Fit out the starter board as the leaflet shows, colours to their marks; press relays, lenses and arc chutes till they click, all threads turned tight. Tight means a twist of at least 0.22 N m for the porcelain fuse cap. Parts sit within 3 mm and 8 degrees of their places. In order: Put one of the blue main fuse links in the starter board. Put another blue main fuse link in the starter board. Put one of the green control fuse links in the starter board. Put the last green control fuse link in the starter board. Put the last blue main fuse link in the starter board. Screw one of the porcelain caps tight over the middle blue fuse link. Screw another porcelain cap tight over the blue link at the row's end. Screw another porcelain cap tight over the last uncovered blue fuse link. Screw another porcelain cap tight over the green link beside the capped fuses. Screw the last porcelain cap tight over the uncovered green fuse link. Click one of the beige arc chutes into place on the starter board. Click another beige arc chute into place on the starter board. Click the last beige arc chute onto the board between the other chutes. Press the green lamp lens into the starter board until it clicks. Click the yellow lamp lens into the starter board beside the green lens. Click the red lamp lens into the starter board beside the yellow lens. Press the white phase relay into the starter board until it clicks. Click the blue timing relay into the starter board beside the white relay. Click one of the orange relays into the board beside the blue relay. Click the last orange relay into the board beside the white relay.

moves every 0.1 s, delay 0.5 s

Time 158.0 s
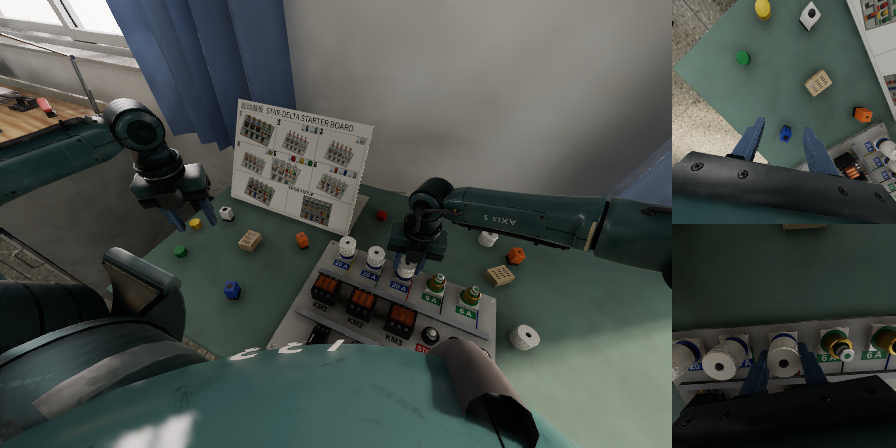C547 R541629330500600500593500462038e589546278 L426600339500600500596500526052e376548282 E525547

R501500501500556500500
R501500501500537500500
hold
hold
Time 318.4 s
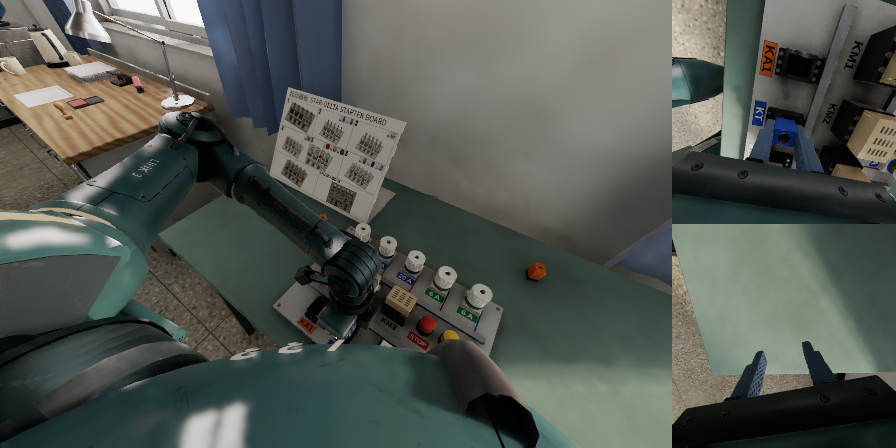C547 R630600243500600500542500591050e619547169 L506630296500600501561499579027e446551336 E525547

L500498500
hold
hold
hold
L500498500500500500513
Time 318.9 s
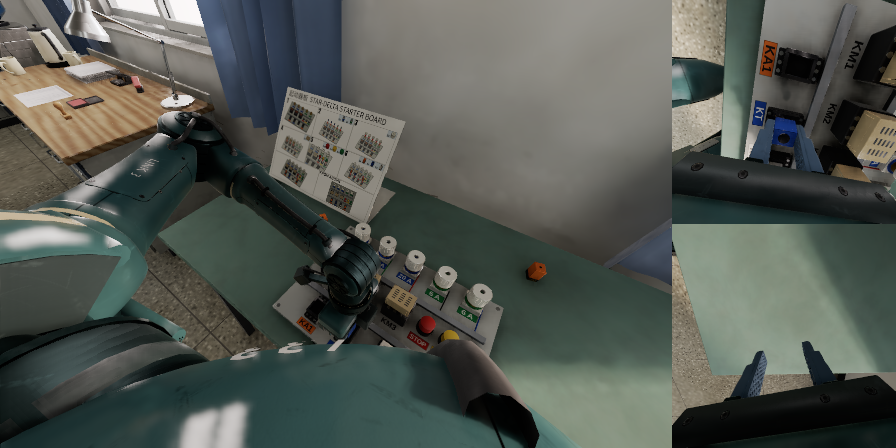C547 R630600243500600500542500591050e619547168 L506629296500600500561500579027e445551335 E525547

L500499500
hold
hold
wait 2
L499491500
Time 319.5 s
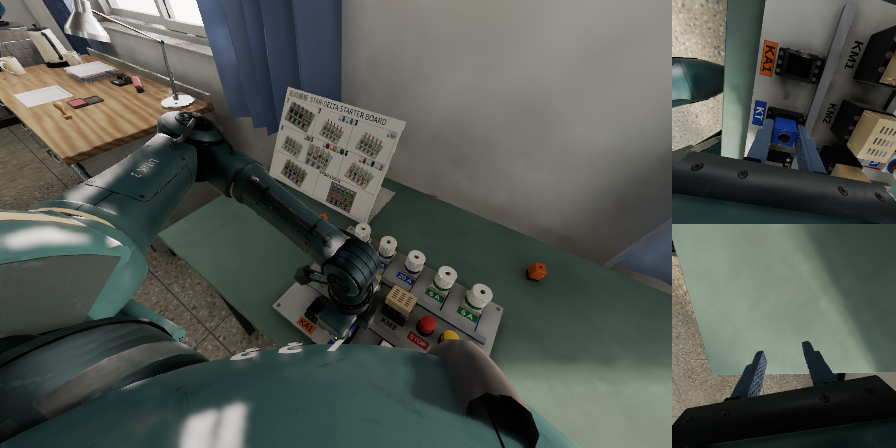C547 R630600243500600500542500591050e619547168 L506629296500600500561500579035e445551335 E525547

L499481501500499500500
L499473508500497500500
L497471516500494500510
L494478532500488500500
L491489545500483500500
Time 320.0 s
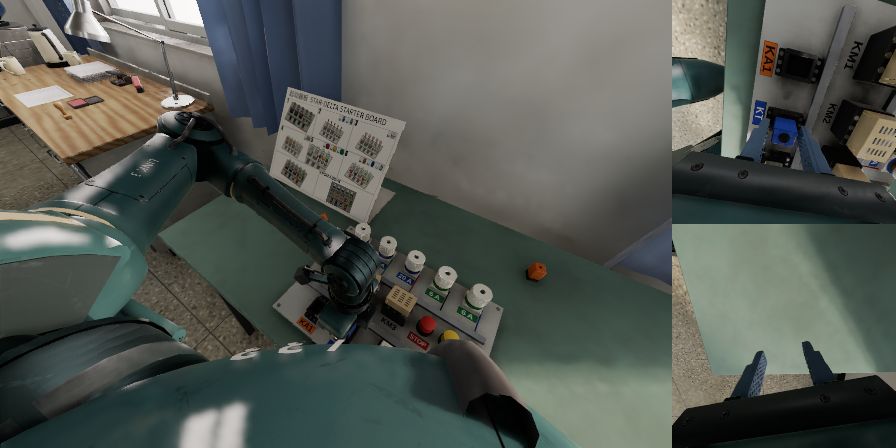C547 R630600243500600500542500591050e619547168 L506629296500600500561500579040e445551335 E525547

L489497555499480500500e468491494
L488499559499478500500
L488499561500478500500
L488500560501478500500
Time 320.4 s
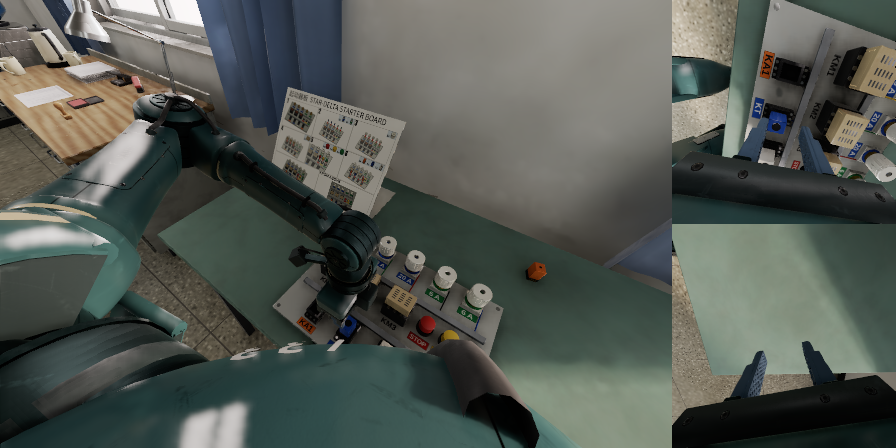C547 R630600243500600500542500591050e619547168 L505618301500600500556499583048e441545336 E525547

L487500561501477500500
L488500561500477500500
L488499560500478500500
L488500558501479500500e505498502
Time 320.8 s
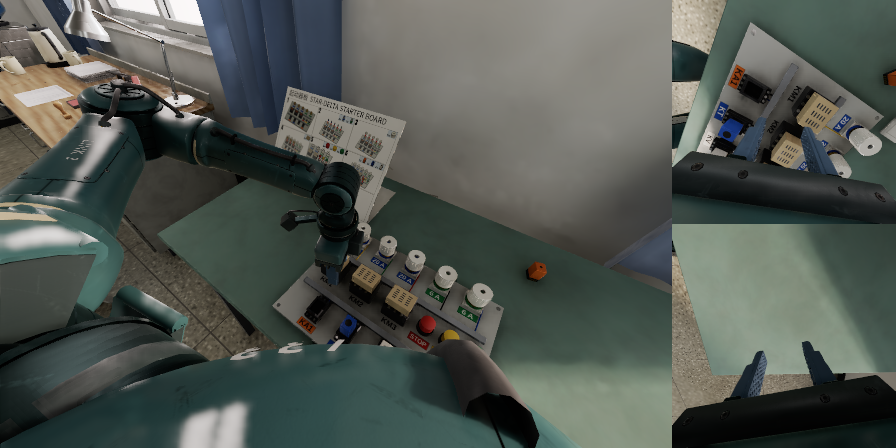C547 R630600243500600500542500591050e619547168 L500616324500600499529501596050e429541333 E525547

L490501553501481499500
L491504546501483499500
L493513533500488500500
L496519521501492500500
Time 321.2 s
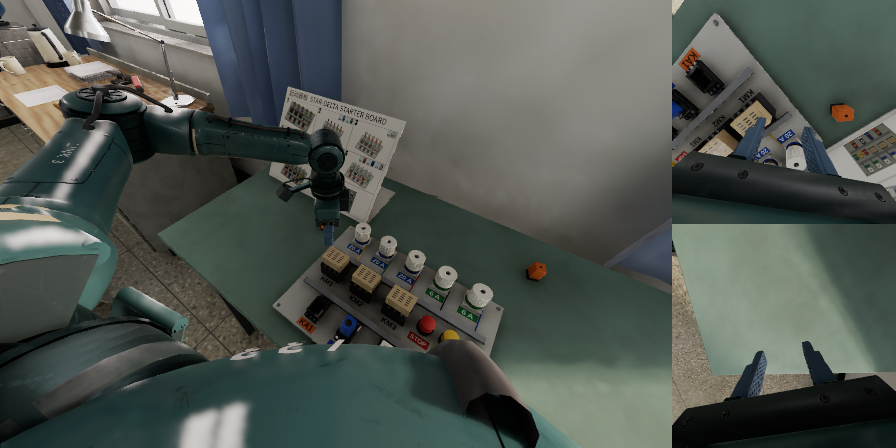C547 R630600243500600500542500591050e619547168 L495616349500600499497501600050e424542332 E525547

L499519510
L500514504501499500500
L500507501
hold
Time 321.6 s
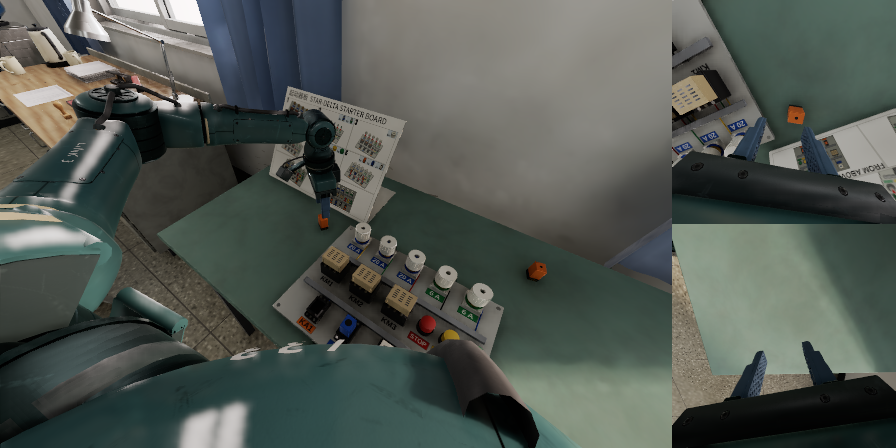C547 R630600243500600500542500591050e619547168 L491617370500600500471500596050e427542333 E525547

L500500500500500500500
hold
hold
L501508500500500500490
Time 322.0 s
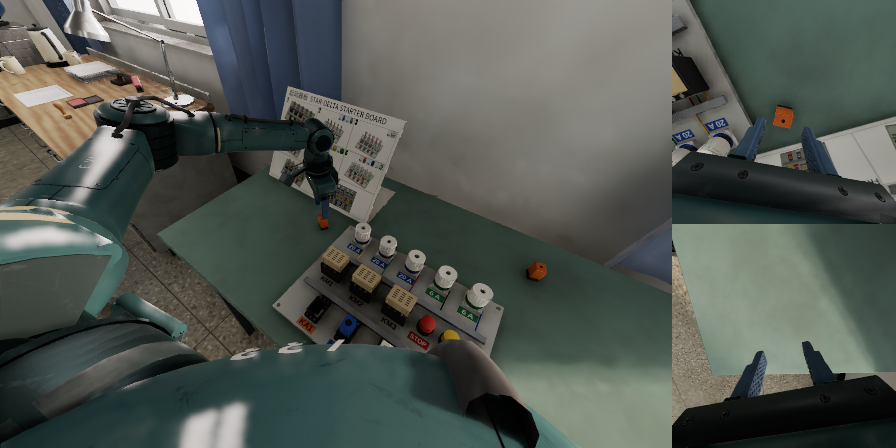C547 R630600243500600500543500591050e619547168 L490624374500600500466500594050e430546333 E525547

L501516500
L500522500
L499522500
L500518500
L500512500e505503501
L501506500
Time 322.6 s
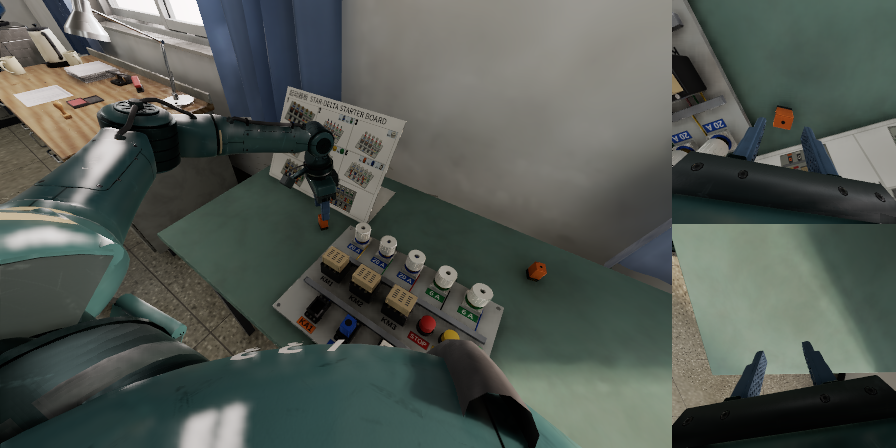C547 R630600243500600500542500591050e619547168 L490627374500600500466500594045e430547333 E525547

hold
hold
L499500500500500500460
hold
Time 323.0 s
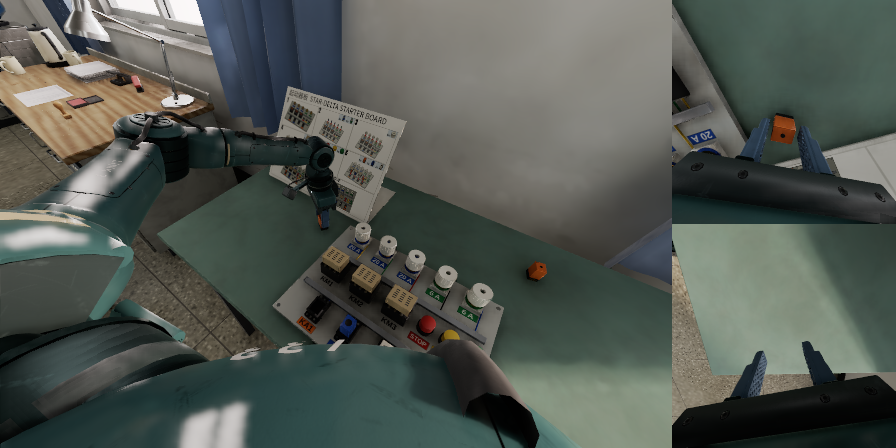C547 R630600243500600500542500591050e619547168 L490635374500600500466500594040e432551333 E525547

hold
hold
hold
hold
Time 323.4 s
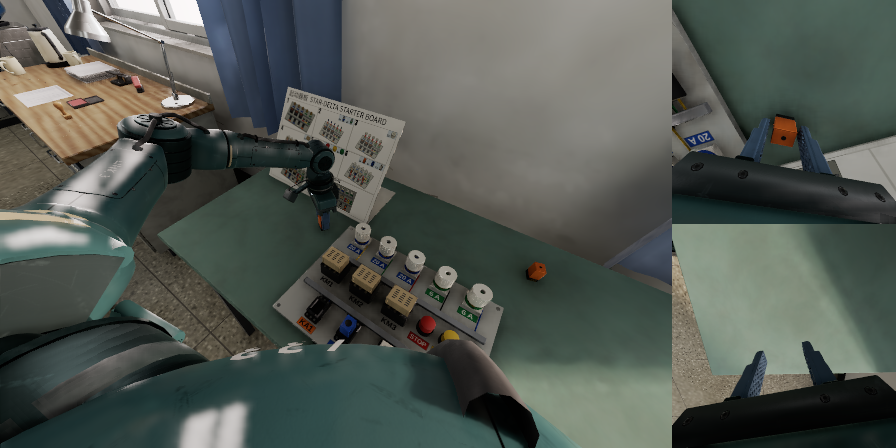C547 R630600243500600500542500591050e619547168 L490636373500600500466500594040e433551334 E525547

L500490500
L500478500
L500464499
L500455497500501500500
L500455491500504500500
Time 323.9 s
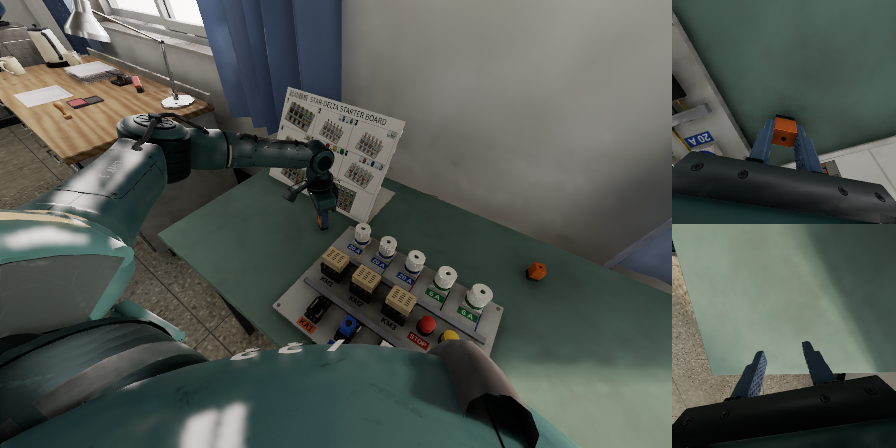C547 R630600243500600500542500591050e619547168 L490636373500600500466500594027e433551333 E525547

Re500500500 L500462482500508500500e487480497
L500477466499515501500
L500489451499521501500
L500499442500525501500
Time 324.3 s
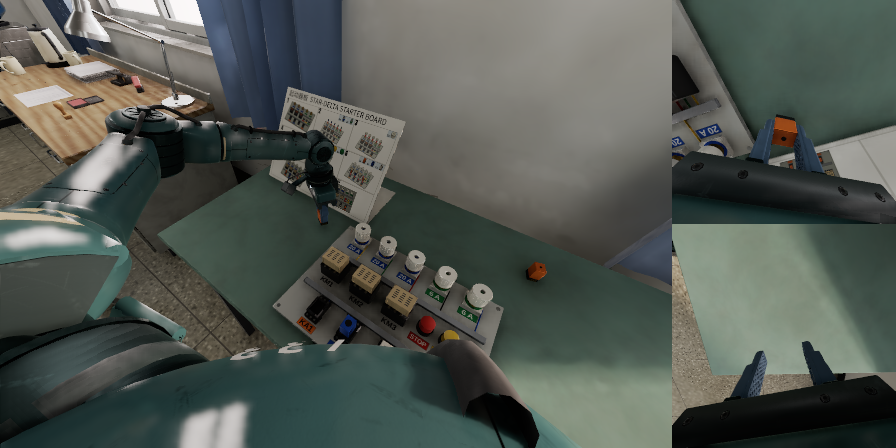C547 R630600243500600500542500591050e619547168 L490628373500600500466500594027e431548333 E525547

L500500438500527500500
L500501435499528500500e487498493
L500501435499527500500e492497496
L500502436499527500500e496499498
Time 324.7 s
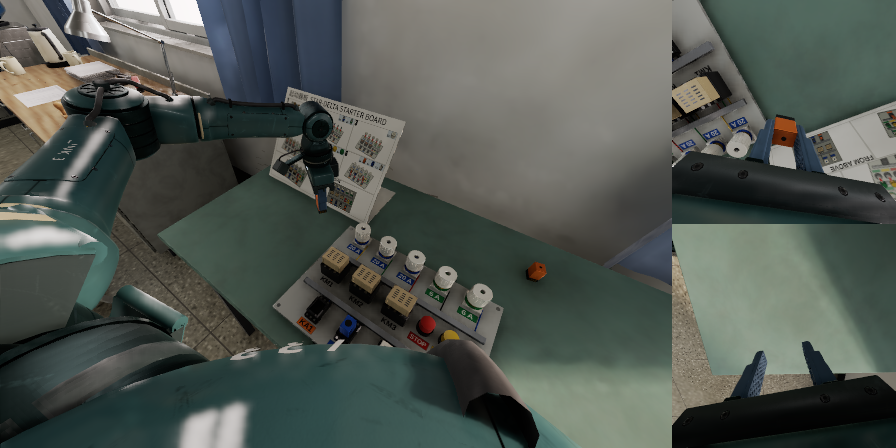C547 R630600243500600500542500591050e619547168 L490612366500600501478500597027e424540332 E525547

L500503439499527501500e502502502
L500507447500524501500e507504503
L500514455500520500500e510506505
L500523471499512500500e509512504
